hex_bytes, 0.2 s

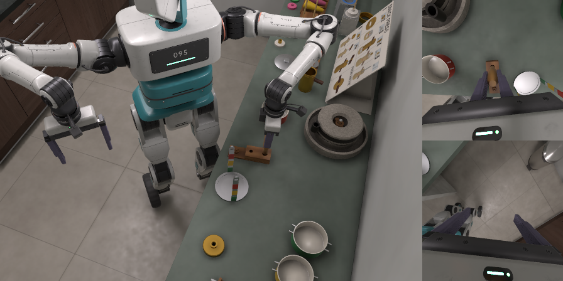R -373 928 619, 0 100 0, -93 0 -37, 128. L 204 1083 769, 0 100 0, -15 0 -99, 26. Base. Camera 1197, 0 81 58, 100 0 0

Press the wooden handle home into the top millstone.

80080080080080080000081B7F65F0800800800FFB800800800
